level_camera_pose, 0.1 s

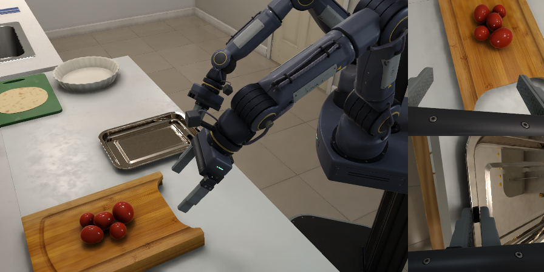R -35 704 1093, -45 77 -46, -68 -63 -38, 11. L -46 550 620, -63 77 -10, -16 0 99, 110. Camera 729, 0 57 82, 100 0 0
R491676523455577454432437462011 L489638405437577490484500599110

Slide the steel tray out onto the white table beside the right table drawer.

R479676523454575454432436463000
